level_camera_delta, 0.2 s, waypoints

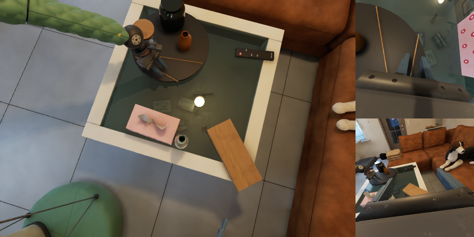R 179 617 -188, 41 19 89, 91 -8 -40, 110. L -73 953 407, 51 81 -31, -52 0 -85, 28. Camera 1481, 0 98 18, 100 0 0

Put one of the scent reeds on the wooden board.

R500500500500500500500 L501504500500500500500
